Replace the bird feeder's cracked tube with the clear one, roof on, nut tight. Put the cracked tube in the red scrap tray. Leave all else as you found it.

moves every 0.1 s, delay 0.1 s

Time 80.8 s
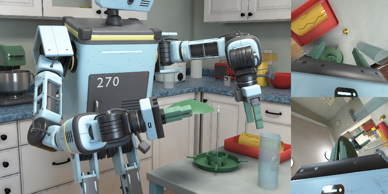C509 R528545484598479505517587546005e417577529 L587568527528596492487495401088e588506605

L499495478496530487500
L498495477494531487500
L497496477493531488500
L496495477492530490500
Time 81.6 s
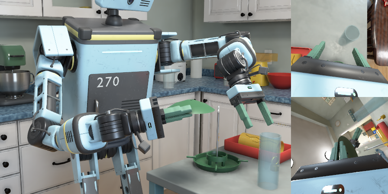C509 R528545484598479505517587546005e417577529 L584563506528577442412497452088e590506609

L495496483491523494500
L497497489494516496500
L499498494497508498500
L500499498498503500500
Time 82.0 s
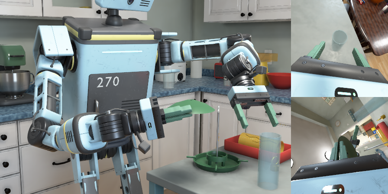C509 R528545484598479505517587546005e417577529 L582562501517569430403500477088e592509611

hold
L500500500500500500500
hold
hold
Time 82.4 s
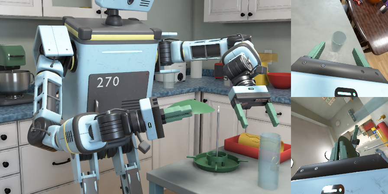C509 R528545484598479505517587546005e417577529 L582562501517569429403500477088e592509611

L502508494
L505516488
L507522482
L507523478
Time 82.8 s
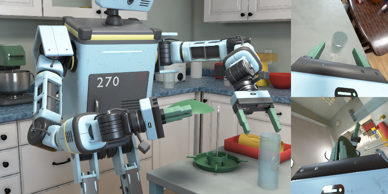C509 R528545484598479505517587546005e417577529 L584568496517569429403500477088e590512607

L505524478
L504522479
L503516483
L502511488
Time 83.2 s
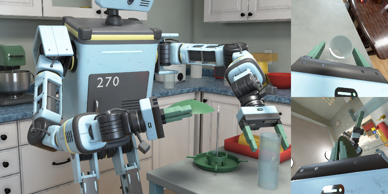C509 R528545484598479505517587546005e417577529 L586577487517569430403500477088e584518598

L502506494
hold
hold
L500500501500500501460
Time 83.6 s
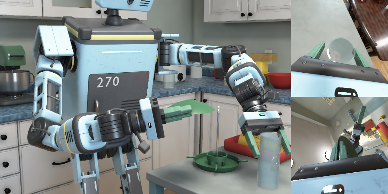C509 R528545484598479505517587546005e417577529 L587579485517569429403501477088e583520597

L500500500500500500460
L500500500500500500460
L500500500500500500460
L500500500500500500460
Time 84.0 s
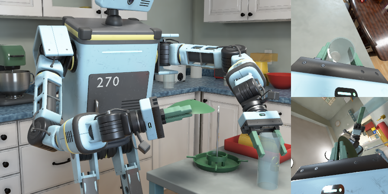C509 R528545484598479505517587546005e417577529 L587579486516569429403500477057e583520597

L500500500500500500490
L500500500500500500490
L500500500500500500490
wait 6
L499486501e501489501
L499471502e503481504
L497454504e505474508
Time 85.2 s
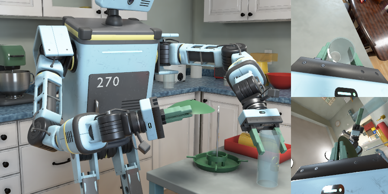C509 R528545484598478505517587546005e417576529 L587572486517569429403500477057e584515598

L495448508e507472511
L493441510e506470512
L492441512e504470513
L490439513500499500500e502469513
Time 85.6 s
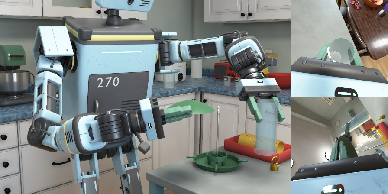C509 R528545484598478505517587546005e417577529 L584548490517569429403500477057e586503603

L488444518500498500500e502471515
L483452527500496500500
L477460536500493500500
L472475544501490500500
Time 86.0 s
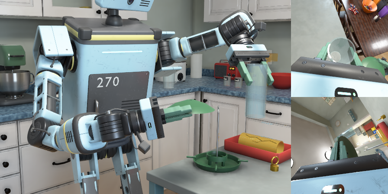C509 R528545484598479505517587546005e417577529 L576527501521568430404500471057e588491612

L470484549501489500500e502478522
L469491551500488500500
L470497548500488500500
L479514534501491500500
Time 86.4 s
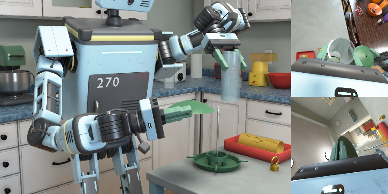C509 R528545484598479505517587546005e416577529 L563522523533568435411500455057e588483620

L489533518501495500500
L496546507
L499548501
L500549500e503520490
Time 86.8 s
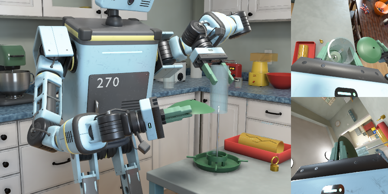C509 R528545484598479505517587546005e416577529 L560539527536569437413500451057e590489618

L499548500
L499546500
L500544500
L500533500
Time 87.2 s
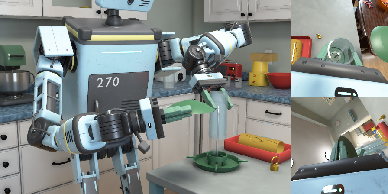C509 R528545484598479505517587546005e416577529 L559560527535569437413500451057e591499613

L500521501
L500510501
L500504500
hold
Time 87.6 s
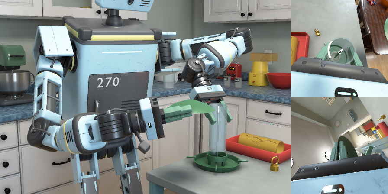C509 R528545484598479505517587546005e417577529 L559566527535569437413500451057e591503612

hold
hold
L500503500
L499507500
L499510500
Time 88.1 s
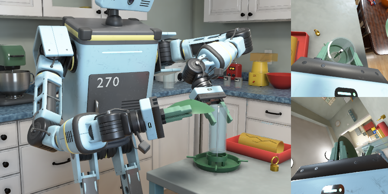C509 R528545484598479505517587546005e417577529 L559567527535569437413500451057e591504612

L500510500
L500508500
L500507501
L500506501
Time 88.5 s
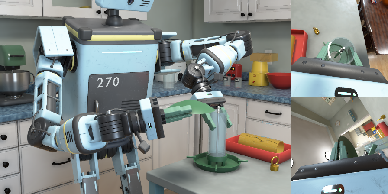C509 R528545484598479505517587546005e417577529 L559571527535569437413500451057e591506611

L500504500
hold
hold
hold
L500500500500500500521
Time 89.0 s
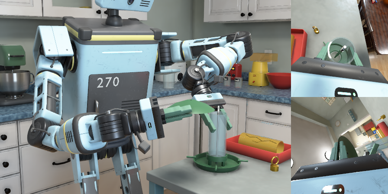C509 R528545484598479505517587546005e417577529 L559572527535569437413500451057e591507611

hold
hold
hold
L497496505
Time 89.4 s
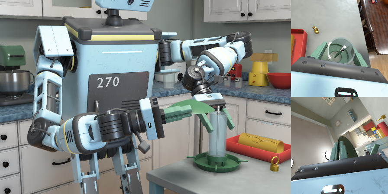C509 R528545484598479505517587546005e417577529 L559572527535569437413500451078e591507611

L494487512e501490505
L490476520e501483509
L486467527
L493466531502495501460
